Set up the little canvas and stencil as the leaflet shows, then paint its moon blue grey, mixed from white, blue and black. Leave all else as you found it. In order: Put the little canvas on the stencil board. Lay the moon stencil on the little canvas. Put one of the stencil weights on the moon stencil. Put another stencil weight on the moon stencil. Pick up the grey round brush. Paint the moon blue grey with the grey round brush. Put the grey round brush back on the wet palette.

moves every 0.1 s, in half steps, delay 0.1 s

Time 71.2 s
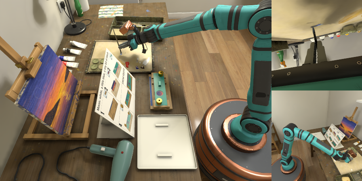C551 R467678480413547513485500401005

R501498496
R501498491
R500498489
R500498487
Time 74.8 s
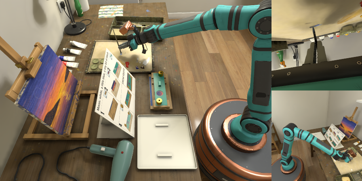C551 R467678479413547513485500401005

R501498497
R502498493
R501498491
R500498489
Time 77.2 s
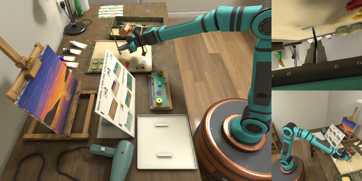C551 R466678474413547513485500401005

R503498508
R503498509
R503498509
R503498509
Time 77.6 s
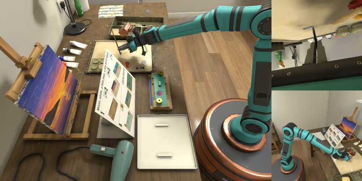C551 R466678475413547513485500401005

R503498508
R503498508
R505498507
R505498507
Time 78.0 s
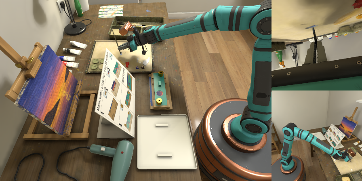C551 R467678477413547513485500401005

R505498507
R503498508
R503498508
R503498508
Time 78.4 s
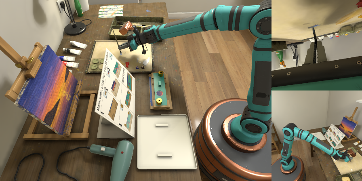C551 R467678478413547513485500401005

R503498508
R503498508
R503498503
R501498497
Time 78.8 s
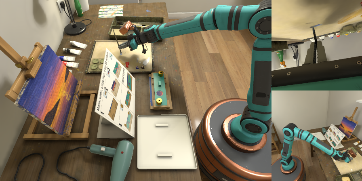C551 R467678480413547513485500401005

R500498494
R500498489
R500498489
R500498487
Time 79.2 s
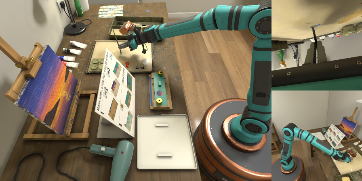C551 R467678480413547514485501401005

R500498487
R500498487
R500498487
R500498489
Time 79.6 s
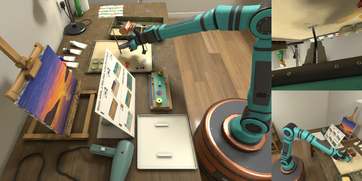C551 R467678478413547514485501401005

R500498489
R499498490
R499498490
R500498489
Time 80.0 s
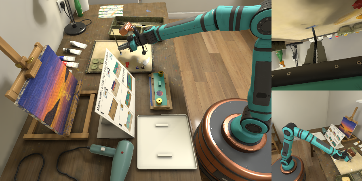C551 R467678477413547514485500401005

R500498489
R500498487
R500498487
hold
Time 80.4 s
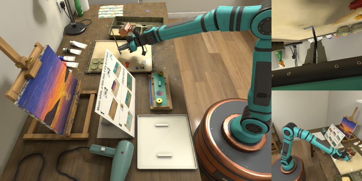C551 R466678475413547514485501401005

R501498496
R502498499
R501498504
R502498506
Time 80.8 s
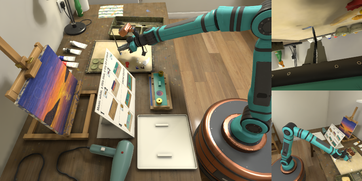C551 R466678474413547514485500401005

R503498508
R503498508
R503498509
R503498509
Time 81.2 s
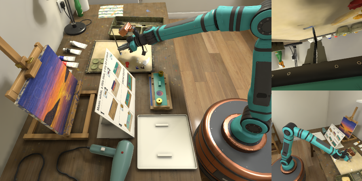C551 R466678475413547513485500401005

R503498508
R505498507
R505498507
R503498508
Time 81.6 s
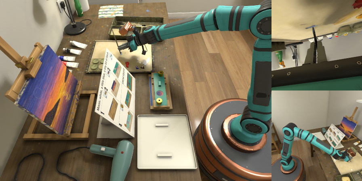C551 R467678477413547513485500401005

R503498508
R503498508
R503498508
R503498508
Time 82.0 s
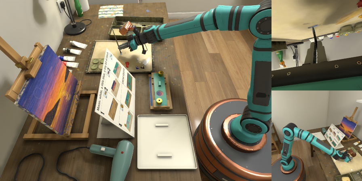C551 R467678478413547513485500401005

R503498508
R505498507
R504498505
hold
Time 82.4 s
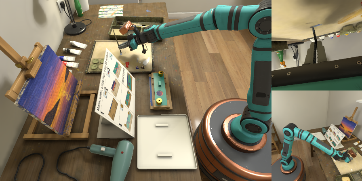C551 R467678480413547513485500401005

hold
hold
R501498497
R501498496
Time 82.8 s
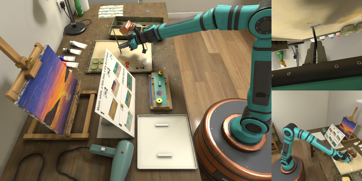C551 R467678480413547513485500401005

R499498492
R500498489
R500498487
R500498487
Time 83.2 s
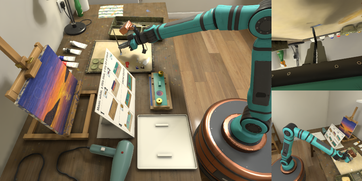C551 R467678480413547514485501401005

R500498487
R500498487
R500498487
R500498489
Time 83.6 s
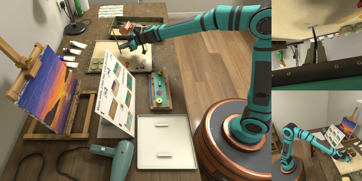C551 R467678478413547514485501401005

R500498489
R500498489
R500498489
R499498490
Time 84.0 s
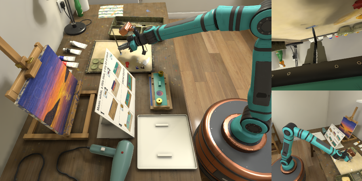C551 R467678476413547514485501401005

R499498490
R500498489
R500498489
R500498489
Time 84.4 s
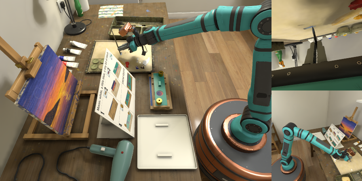C551 R466678475413547514485501401005

R500498494
R502498499
R501498504
R502498506
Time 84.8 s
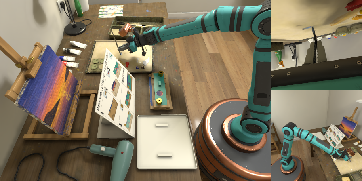C551 R466678474413547514485500401005

R503498508
R503498508
R503498509
R503498508
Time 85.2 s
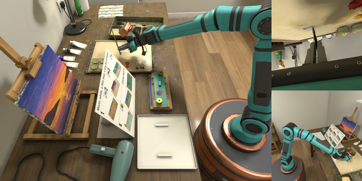C551 R466678475413547513485500401005

R503498508
R505498507
R505498507
R503498509
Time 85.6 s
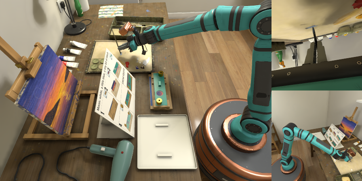C551 R467678477413547513485500401005

R503498508
R503498508
R503498508
R503498508
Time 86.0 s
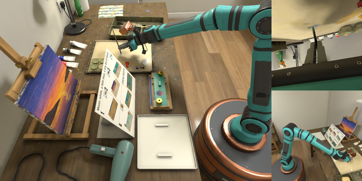C551 R467678478413547513485500401005

R503498508
R503498508
hold
hold
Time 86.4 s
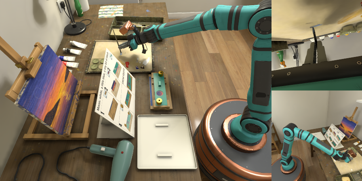C551 R467678480413547513485500401005

hold
R502472499
R505444496
R518414473500496500500
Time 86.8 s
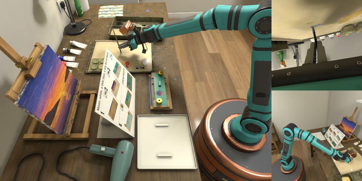C551 R467678480413547513485500401005

R534410446500494500500
R552434414500490500500
R562464393500488500500
R569486382500486500500
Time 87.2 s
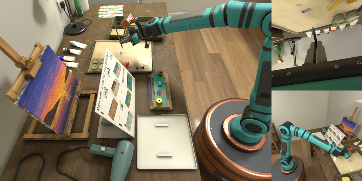C551 R472664472412547511488500401005

R570494380499484498500
R572496379499484498500
R571496377499484498500
R572496379499484498500
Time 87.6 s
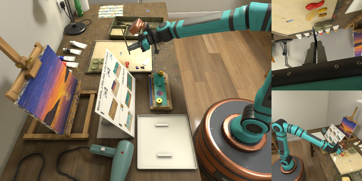C551 R485663452412547503497500400005

R572496379499484498500
R572496379499484498500
R572496379499484498500
R572496379499484498500
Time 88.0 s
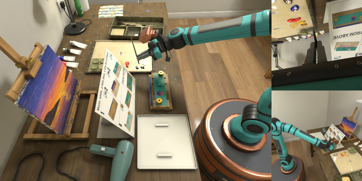C551 R498662431412548495506500400005

R572496379500484500500
R572496379500484500500
R571498377499484498500
R570504380499484498500
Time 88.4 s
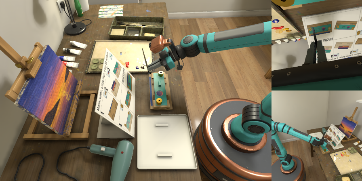C551 R511662409413548487515501401005

R566512388499486498500
R550530419497490499500
R530542453
R510536481500496500500
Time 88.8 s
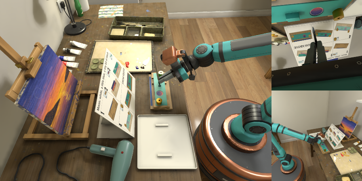C551 R523664390415549481523501403005

R504520494500498500500
hold
R503498501
hold
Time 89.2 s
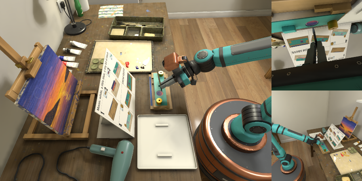C551 R524669388415549479524500403005

hold
hold
hold
R503498501
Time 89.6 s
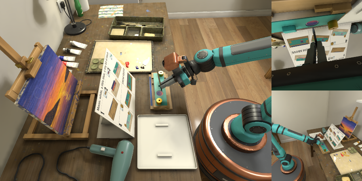C551 R524669388415549479524500403005

hold
hold
hold
R487500494
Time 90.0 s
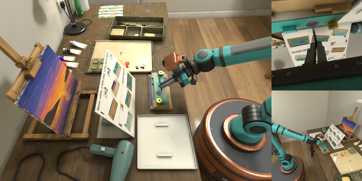C551 R524669388415549479524500403005

R474504488
R469510485
R474514488
R485514493
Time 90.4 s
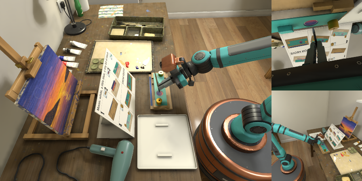C551 R521670386415549479524500403005

R494510496
R501504497
R502500499
hold
